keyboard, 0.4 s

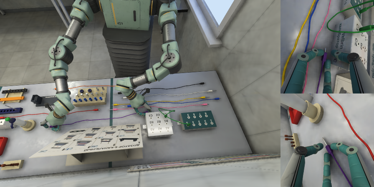R -541 759 167, -65 71 -27, 66 70 27, 24, tips 0 -21 147, 18 9 146, -18 9 146. L 44 758 256, 60 71 -38, 60 -71 -37, 24, tips 0 20 146, 18 -8 146, -18 -9 146. Base. Camera 777, 0 89 45, 100 0 0

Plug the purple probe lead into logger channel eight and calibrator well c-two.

R> f2 s1 x24 thumb 0 20 -11 index -24 -14 -16 middle 24 -14 -16 L> f2 s1 x24 thumb 0 -20 -11 index -25 14 -17 middle 25 14 -17
